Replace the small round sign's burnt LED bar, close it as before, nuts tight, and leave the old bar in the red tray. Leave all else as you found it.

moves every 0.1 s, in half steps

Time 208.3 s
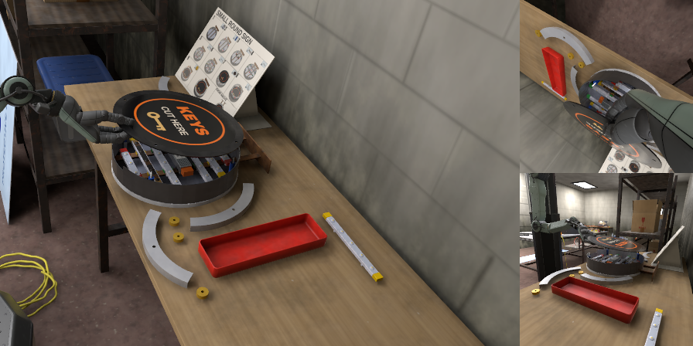C535 R437674540592475529526597502001t522571642i526591650m505591649r484590645e308670474

hold
R500498500t505533475
R501498498502500497500
hold
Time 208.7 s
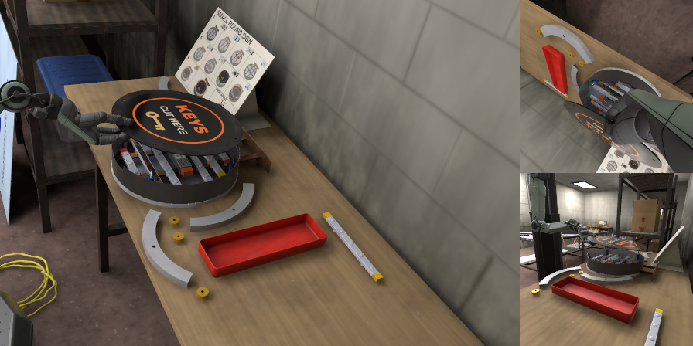C535 R436675540591471530530595503001t522571642i526591650m505591649r484590645e307670473

hold
R500496500503500495500
hold
R498494503t505534474r500496500
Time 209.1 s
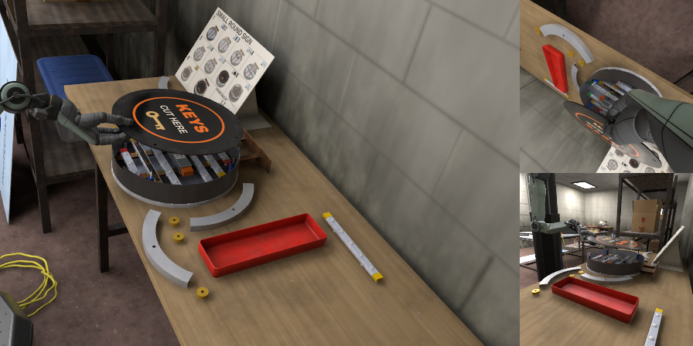C535 R436675540591470529531595504001t522571642i526591650m505591649r484590645e307670473

R493486507
R481484521
R457496546502498497500
R441508566503496495500
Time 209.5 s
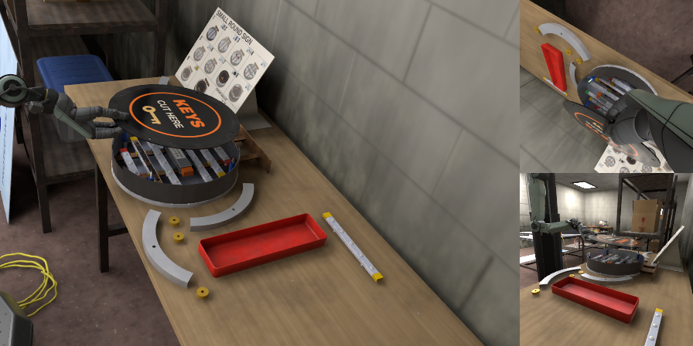C535 R431673545591470530531595504001t522571642i526591650m505591649r483590646e307670472

R433516573503494495500
R434518576503494495500t505535473m501487497
R432518575503494495500
R432518575502494497500
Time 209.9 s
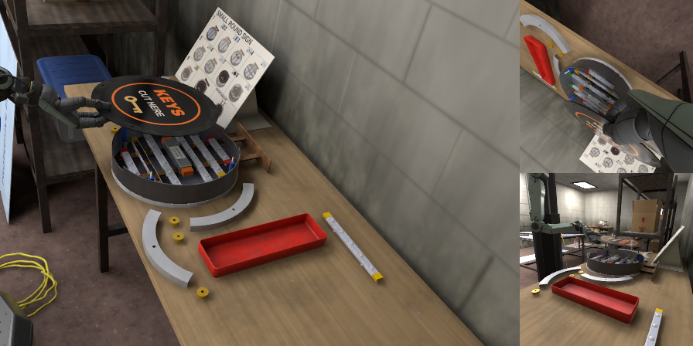C535 R416677561589468532532595506001t522571642i526591650m505592649r483590646e312670471

R432518575502494497500
R434516576503494495500
R434518576
R434518576502494497500
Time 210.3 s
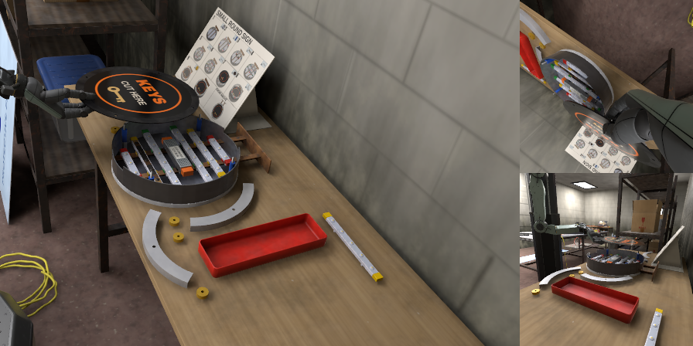C535 R403681576588467535532594507001t522572642i526591650m505592649r483590646e317671477

R432518575504494498500
R432518575504494498500t505535472
R432518575502494497500
R432518575502494497500
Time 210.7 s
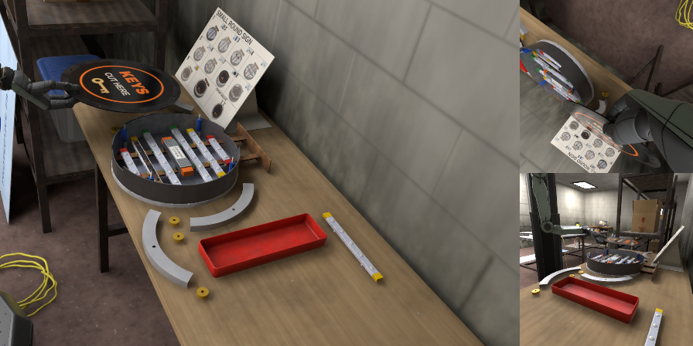C535 R386686595586467538532594510001t522572642i526591650m505592649r483590646e318670489

R432518575503494495500
R434516576
R432516575502496497500
R439528568504494498500t505536471
